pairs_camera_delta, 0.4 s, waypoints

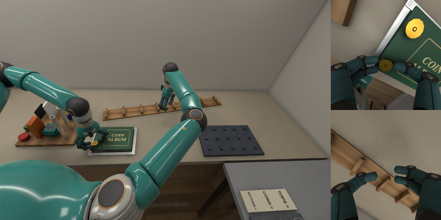R 11 -19 864, -6 72 69, -53 56 -64, 33, tips 0 -26 129, 12 24 131, -12 25 131. L -330 161 703, -6 73 68, 83 -35 44, 28, tips 0 23 129, 12 -22 130, -12 -22 131. Base. Camera 651, 6 -73 -68

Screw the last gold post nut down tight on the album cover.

R: position x=-1 y=-1 z=-1 rotation rx=-0.3 ry=-0.4 rz=-0.4 grip=-1 thumb thumb_x=+0 thumb_y=+0 thumb_z=+0 index index_x=+0 index_y=+0 index_z=+0 middle middle_x=+0 middle_y=+0 middle_z=+0 | L: position x=+0 y=+0 z=+0 rotation rx=+1.9 ry=-25.8 rz=-23.6 grip=-9 thumb thumb_x=+0 thumb_y=-3 thumb_z=+0 index index_x=+0 index_y=+6 index_z=+0 middle middle_x=+0 middle_y=+6 middle_z=+0
